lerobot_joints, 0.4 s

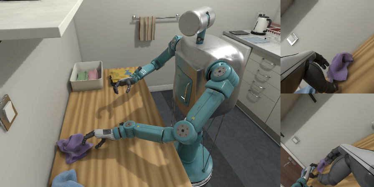R joints 22 44 -37 121 12 -20 115, 499 -81 181, 25 95 -17, 97 -26 0, 44, tips 15 17 124, 21 76 126, 4 77 125. L joints 54 25 -68 69 -37 -40 98, 710 172 44, 67 0 -74, -74 0 -67, 58, tips 15 -11 124, 21 -83 125, 4 -83 125. Torso joints 276. Base. Camera 604 815 772, -20 -80 -56, -97 24 0
{"right_j1.pos": 21.7, "right_j2.pos": 43.6, "right_j3.pos": -37.5, "right_j4.pos": 121.1, "right_j5.pos": 11.9, "right_j6.pos": -20.4, "right_j7.pos": 114.6, "right_grip.pos": 46, "right_thumb_x.pos": 15.2, "right_thumb_y.pos": 17.4, "right_thumb_z.pos": 124.0, "right_index_x.pos": 20.9, "right_index_y.pos": 76.5, "right_index_z.pos": 125.5, "right_middle_x.pos": 4.3, "right_middle_y.pos": 76.8, "right_middle_z.pos": 125.1, "left_j1.pos": 54.0, "left_j2.pos": 24.8, "left_j3.pos": -67.8, "left_j4.pos": 68.8, "left_j5.pos": -37.2, "left_j6.pos": -39.7, "left_j7.pos": 98.4, "left_grip.pos": 60, "left_thumb_x.pos": 14.9, "left_thumb_y.pos": -10.6, "left_thumb_z.pos": 124.5, "left_index_x.pos": 21.3, "left_index_y.pos": -83.3, "left_index_z.pos": 125.3, "left_middle_x.pos": 4.0, "left_middle_y.pos": -83.2, "left_middle_z.pos": 125.1, "t1.pos": 276.0, "forward.pos": 0.0, "left.pos": 0.0, "turn_left.pos": 0.0}

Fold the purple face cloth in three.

{"right_j1.pos": 21.7, "right_j2.pos": 43.6, "right_j3.pos": -37.5, "right_j4.pos": 121.1, "right_j5.pos": 11.9, "right_j6.pos": -20.4, "right_j7.pos": 114.6, "right_grip.pos": 46, "right_thumb_x.pos": 15.3, "right_thumb_y.pos": 17.2, "right_thumb_z.pos": 124.0, "right_index_x.pos": 20.9, "right_index_y.pos": 76.2, "right_index_z.pos": 125.1, "right_middle_x.pos": 4.3, "right_middle_y.pos": 76.1, "right_middle_z.pos": 125.2, "left_j1.pos": 54.3, "left_j2.pos": 21.9, "left_j3.pos": -66.6, "left_j4.pos": 62.0, "left_j5.pos": -43.9, "left_j6.pos": -36.3, "left_j7.pos": 104.2, "left_grip.pos": 63, "left_thumb_x.pos": 14.9, "left_thumb_y.pos": -8.9, "left_thumb_z.pos": 124.5, "left_index_x.pos": 21.2, "left_index_y.pos": -84.8, "left_index_z.pos": 125.3, "left_middle_x.pos": 4.0, "left_middle_y.pos": -84.2, "left_middle_z.pos": 125.1, "t1.pos": 276.0, "forward.pos": 0.0, "left.pos": 0.0, "turn_left.pos": 0.0}
